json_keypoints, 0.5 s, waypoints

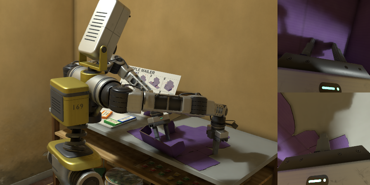R 567 -254 25, 1 0 -100, -19 -98 0, 0. L 449 0 18, 3 -43 -90, -100 -7 0, 55. Base. Camera -667 -1367 768, 55 79 -28, 83 -56 5
{"right": {"points": [566.7, -254.5, 144.8, 569.2, -244.6, 24.8, 565.4, -264.2, 24.8]}, "left": {"points": [445.4, 51.3, 126.0, 411.9, -3.1, 17.7, 486.9, 2.4, 17.8]}, "base": [0.0, 0.0, 0.000]}

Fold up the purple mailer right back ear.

{"right": {"points": [567.9, -240.6, 131.3, 570.2, -230.5, 11.4, 566.4, -250.4, 11.3]}, "left": {"points": [445.3, 50.4, 114.5, 411.9, -3.2, 5.8, 486.8, 2.3, 6.0]}}
